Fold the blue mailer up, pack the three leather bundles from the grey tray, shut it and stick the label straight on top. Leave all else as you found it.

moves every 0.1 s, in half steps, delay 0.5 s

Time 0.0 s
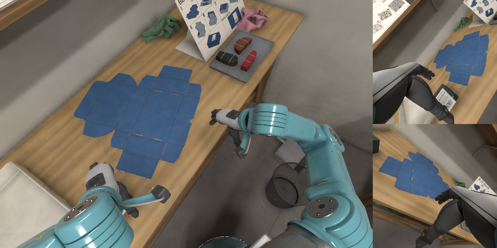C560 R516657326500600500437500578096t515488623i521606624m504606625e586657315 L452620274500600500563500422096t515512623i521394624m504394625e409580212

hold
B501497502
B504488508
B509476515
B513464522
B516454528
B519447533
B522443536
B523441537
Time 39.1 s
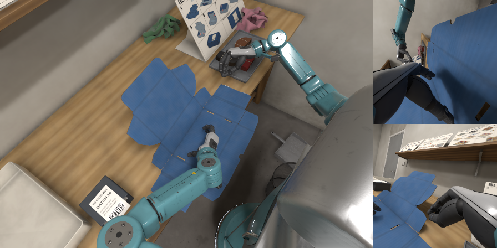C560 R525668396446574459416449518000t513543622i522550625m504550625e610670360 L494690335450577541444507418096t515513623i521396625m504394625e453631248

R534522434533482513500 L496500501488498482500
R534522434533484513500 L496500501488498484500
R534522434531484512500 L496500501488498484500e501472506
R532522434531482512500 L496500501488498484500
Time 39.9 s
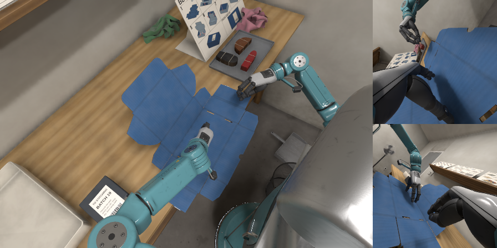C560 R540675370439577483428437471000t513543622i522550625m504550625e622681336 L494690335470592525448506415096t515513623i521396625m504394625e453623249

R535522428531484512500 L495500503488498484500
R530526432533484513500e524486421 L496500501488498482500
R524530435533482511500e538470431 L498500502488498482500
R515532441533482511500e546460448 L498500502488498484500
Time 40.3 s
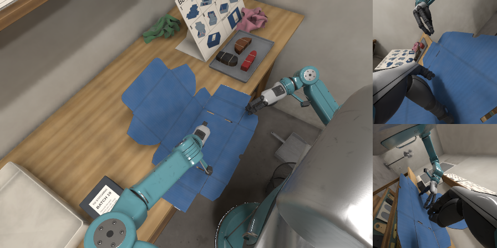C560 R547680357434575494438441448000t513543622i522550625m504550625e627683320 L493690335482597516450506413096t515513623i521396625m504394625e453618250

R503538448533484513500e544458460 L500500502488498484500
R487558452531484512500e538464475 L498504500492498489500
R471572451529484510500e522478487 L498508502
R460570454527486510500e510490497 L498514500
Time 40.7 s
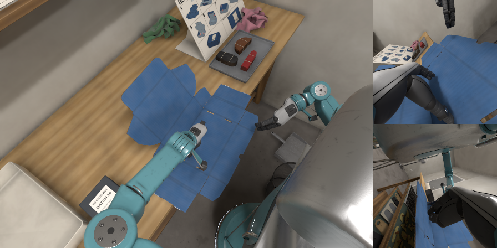C560 R553685342427569503451451428000t513543622i522550625m504550625e632680303 L493690335494599508452504412096t515513623i521396625m504394625e454616251

R455556463525488510500e497504504 L500520500
R445532492516492504500 L500522500
R439510519 L502522500
R456500522
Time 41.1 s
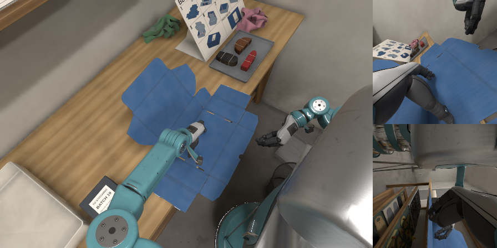C560 R551696332421561508464465414000t513543622i522550625m504550625e640673297 L493690335502600502454503411096t515513623i521396625m504394625e454619251

R482500512 L500520498t500498501
Lt500496501
Lm500498501
R500496502 Lt501495502m500497501
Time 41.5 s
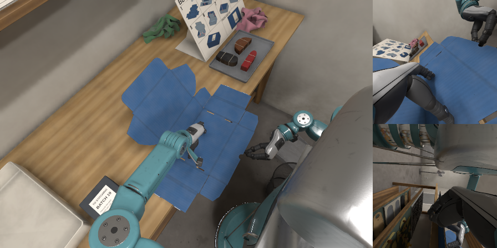C560 R539703329418556511471474408000t513543622i522550625m504550625e636677301 L493692335502600504454504411096t515514622i521396625m504395625e454621251

R500474502496500497500
R500450502493498493500 Lt501494502
R495436509486496486500 Lt501494502
R489434519479494481500 Lt501494502
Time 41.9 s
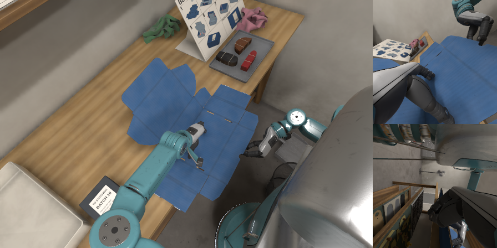C560 R537703330418556511470474408000t513543623i522550625m504550625e635679303 L493693335502600504454504411096t515515622i521396625m504395625e454621251

R482440526473492478500 Lt501494502m500497500
R477450533473492476500 Lt501494502m500498501
R472462538473494474500
R468470542473496474500 Lt500494502m501499501
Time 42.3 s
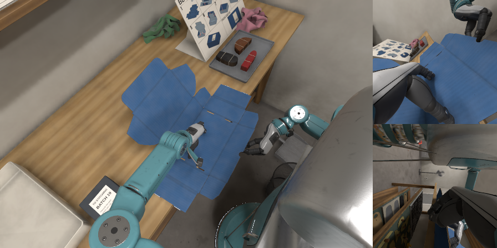C560 R537695330421561507470471409000t514543623i522550625m504550625e636678309 L493692335502600504454504411096t515514622i521396625m504394625e454621251

R457480546476498470500
R446490549480502469500 Lm503500500
R443506544488504472500 Lt501496501m503502500
R454516536491504478500 Lt502497501m503503500
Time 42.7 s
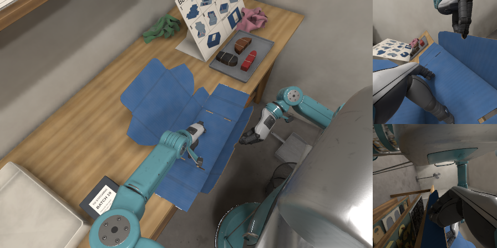C560 R534685336433574490469460414000t514543623i522550625m504550626e629678332 L493692336501600503454504411096t516512623i521396625m502392625e454620251

R498506514491500493500 Lm503504501
R541492494489498505500 Lm503505501
R557494484490496511500 Lt502497501m502506501
R550502487490496513500
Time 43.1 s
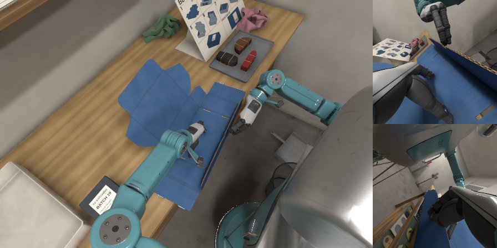C560 R525683343450584479460456419000t514543623i522550625m504551626e616676351 L493692336501600503454503411096t514511623i521396625m503390625e454620252

R540510492490496511500 Lt503497501m502507502
R533514495493496509500 L499520494
R525516496495498509500 Lm501507502
R521516495497498508500 Lt503497501m501508502
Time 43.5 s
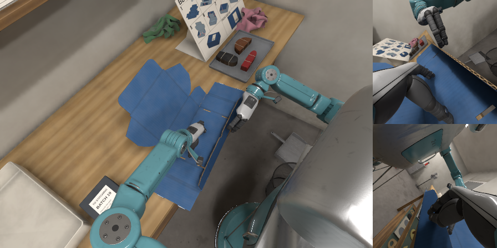C560 R530682343451583472461451422000t514543623i522550625m504550626e620675349 L493692336501600503454503411096t514512623i521396625m504390624e454620252

R521518495501498506500
R523520497501498506500 Lt503497501m501509502
R516514498501500504500
Lm500510502
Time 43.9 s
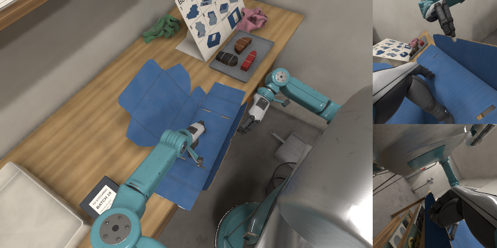C560 R537684342445577467467444424000t514543623i522550625m504550625e625676342 L493692336501600503454503411096t515512623i521396625m505391625e454620252

hold
Lt503496501
Lm500510501
Lt504496501m500511501
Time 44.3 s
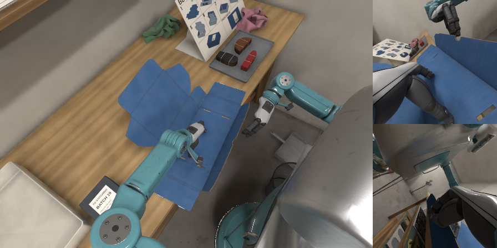C560 R541687341442574467470443424000t514543623i522550625m504550625e628677337 L493692336501600503454503411096t515512623i521396625m505391625e454620252

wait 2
Lt504495501m500509502
Lt504494501
hold
Lm500509502
Lt504496500
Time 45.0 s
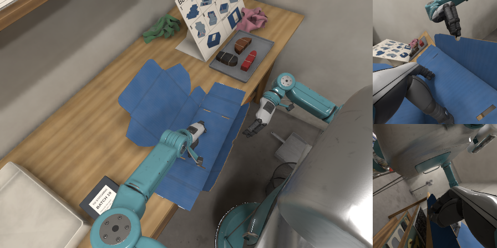C560 R541687341442575467470443424000t514543623i522550625m504550625e628677337 L493692336501600503453503412096t515513622i521396625m504394625e454621252

hold
Lt504496501
hold
Lt504495502
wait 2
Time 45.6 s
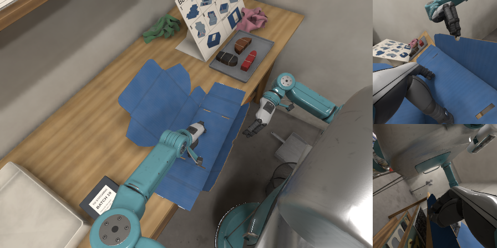C560 R541687341442575467470443423000t514543623i522550625m504550625e628677337 L493692336501600503453503412096t515512622i521396625m505393625e454621251

hold
hold
Lt504495501m499507502
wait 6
Lt505496501m500507501
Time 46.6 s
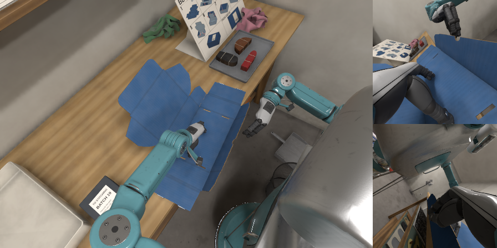C560 R541687341442575467470443424000t514543623i522550625m504550625e628677337 L493692336501600503453504412096t515512622i521396625m504394626e454621251

hold
hold
hold
hold
hold
Lm499507501
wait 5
Lm500506501
hold
hold
hold
Rt501501500
hold
hold
hold
Lm499506502
hold
hold
Lt506496500
hold
hold
Lt505496500
Lt504496501
hold
hold
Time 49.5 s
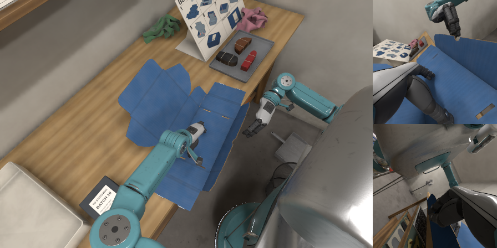C560 R541687341442575467470443424000t514543623i522550625m504550625e628677337 L493692336501600503453503412096t515512622i521396625m504394625e454621251

hold
Lm500506501
hold
hold
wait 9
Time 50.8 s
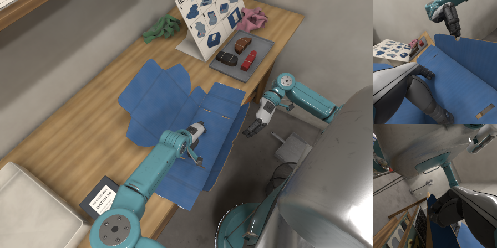C560 R541687341442575467470443424000t514543623i522550625m504550625e629677337 L493692336501600503453503412096t516512622i521396625m504394625e454621251

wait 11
R507500507499504504500 L501522496498502500500
R514498512501508508500 L499522496498504500500
R518498517503512510500 L499522496498506500500
R516500516503512510500 L499522496498506500500
R516502518501512510500 L501522496498506500500t501496501
R517502521501512510500 L500522498498508500500m501505501
R519504525503506510500 L500522498498508498500t499496501
R516508531503500510500 L499522496498508500500t497496500
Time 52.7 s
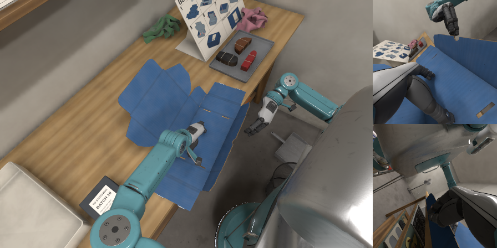C560 R544686343437572471469442425000t514543623i522550625m504550625e631677333 L493692336501600503451503413096t518512622i521396625m503394625e454621251

R513512536503498510500 L499522496498510500500m502504501
R512516540503498508500 L498522498498510500500t494496500m503504501
R510518542503498508500 L500522498498510500500t493496501
R508518542503498508500 L500522498498510500500t492496501m504503501
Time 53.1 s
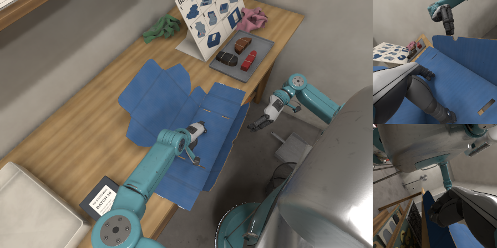C560 R547687347430567476468440426000t514543623i522550625m504550625e632677328 L493692336501600503447503415096t521512622i521396625m502395625e454623252

R504514527 Lt491496501
L501522496498506500500t491495501m504502502
Lt490495501m504501502
Lt490496500
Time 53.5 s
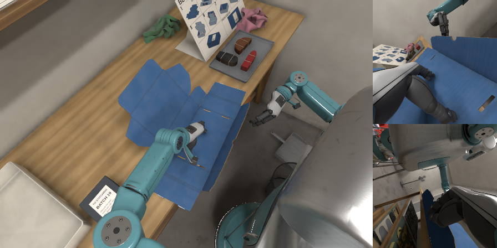C560 R550689355425562476474440425000t514543623i522550625m504550625e630678331 L492692336501600503444503418096t522512621i521396625m502395625e455625252

L501522494t492496500
Lm503500501
Lt492496500
hold
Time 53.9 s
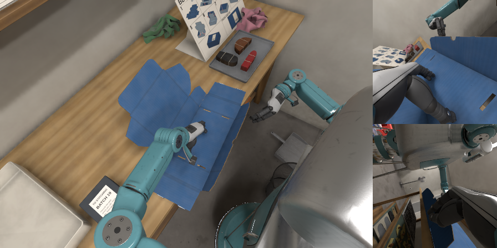C560 R550691358424560476475440424000t514543623i522550625m504550625e629678333 L492692337501600503442503419096t518511622i521396625m504396625e455625252

Lm503500500
hold
Lt492497500m503500500
hold
Lm503500501
Lm502500501
hold
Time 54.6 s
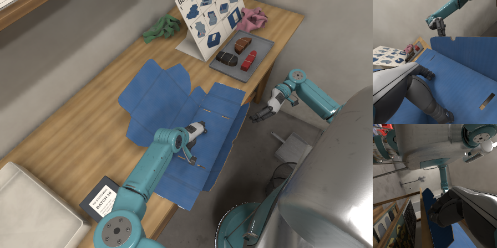C560 R550691358424561477475440424000t514543623i522550625m504550625e629678333 L492692336501600503442503419096t516510622i521396625m505394625e455625252

hold
Lt492497500
Lm501499501
hold
hold
Lm501499500
hold
hold
hold
hold
Lm501498500
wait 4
Lt494497500
hold
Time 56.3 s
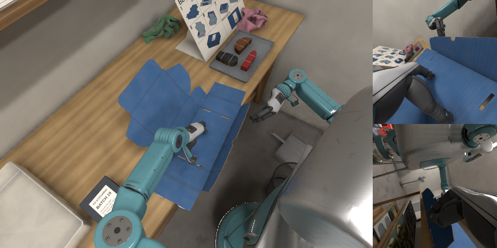C560 R550691358424561477475440424000t514543623i522550625m504550625e629678333 L492692336501600503442503419096t515509622i521396625m504394625e455625252

hold
hold
hold
hold
hold
Lm501498501
hold
hold
hold
Lt495497500
hold
Lm501498500
hold
hold
Lm501498500
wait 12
Lt495498500
hold
hold
hold
Lt496497500
hold
hold
hold
hold
hold
hold
Lm500498500
hold
hold
hold
hold
R488502531500486500500
R474502557498474500500e458478597
R456500568497476493500e448466610 L500524500m501499501
R443500560494486487500e441470588 Lm501499501
R439496544491496478500
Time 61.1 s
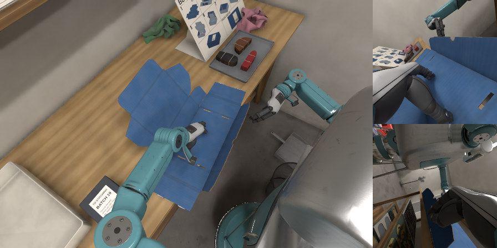C560 R550691358424561477475440424000t514543623i522550625m504550625e629678333 L492692336501600502441502419096t515509622i521396625m504393625e455625252

R441494530486500472500
R445488514484502469500 L498526498
R451482503484502469500
R455482491484500467500
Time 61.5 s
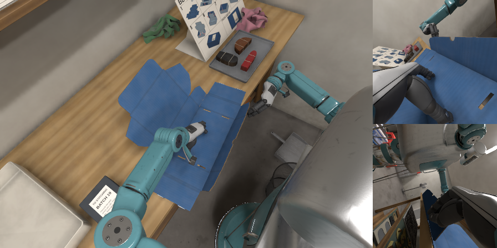C560 R544691368430562465485439422000t514543623i522550625m504550625e618673353 L492692336501600502441503419096t515510622i521396625m504394625e455625252

R456484482484500467500
R455490463484500471500
R455496445487502476500 L498528498
R472510427492502485500
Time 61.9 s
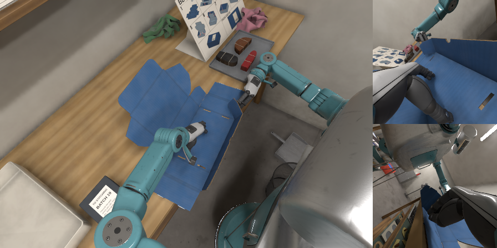C560 R533689373443570457473435429000t514542623i522550625m504550625e608670361 L492692336501600503441503419096t516510622i521396625m504394625e455625252

R488520428497500495500
R484510484
R471496548
R459496577503506496500
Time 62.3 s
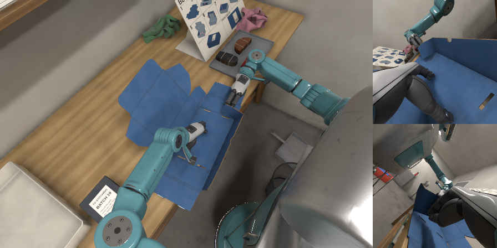C560 R524686366460576449459435436000t514542623i522550625m504550625e602670363 L492692336501600503441503419096t516510622i521396625m504394625e455625252

R459504571505514491500
R481506564508522487500
R503502563510528483500
R513500565513530482500 Lm500498500
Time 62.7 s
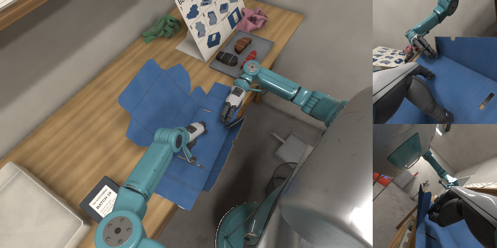C560 R520687358463577448456436437000t514542623i522550625m504550625e600672361 L492692336501600503441503419096t516510622i521396625m504394625e455625252

R509500562513530482500
R501500561513530482500
R493498562513532482500
R487496561513532482500
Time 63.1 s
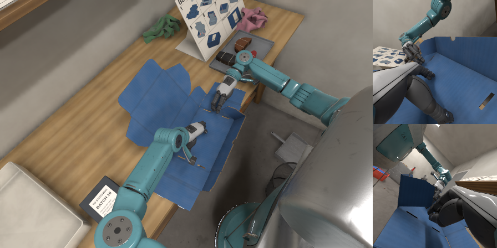C560 R515688373463581455445442440000t514542623i522550625m504550625e596668366 L492692336501600503441503419096t516510622i521396625m505394625e455625252

R481496560513530482500 Lm499498501
R474498557513530482500
R462500553513530482500
R446508549513530482500
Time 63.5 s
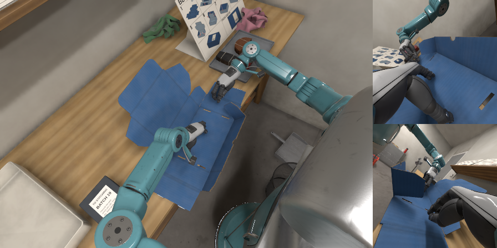C560 R516688386467590471426456450000t514542623i522550625m504550625e600664369 L492692336501600502441503419096t516510622i521396625m504394625e455625252

R439514542513528482500
R458512526510518489500 L498528498
R482506510
hold
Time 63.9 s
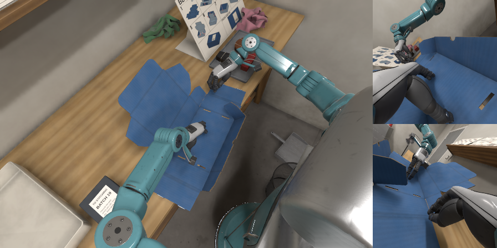C560 R512687398475596486411471465000t514542623i522550625m504550625e596659372 L492692336501600503441503419096t516510622i521396625m504394625e455625252

R498502502
Lm500498500
hold
hold
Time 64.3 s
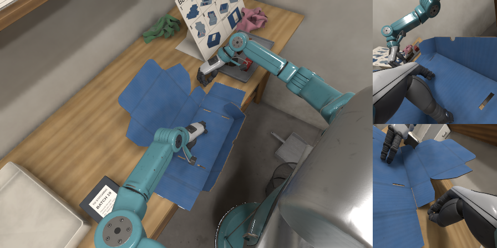C560 R503689405483598496404483478000t514542623i522550625m504550625e589658374 L492692336501600503441503419096t516510622i521396625m504394625e455625252

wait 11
Lm501498501
hold
hold
hold
hold
hold
hold
hold
Lm500497500
hold
hold
hold
hold
hold
hold
hold
hold
Lm499498500
hold
hold
hold
hold
hold
Lm500498501
hold
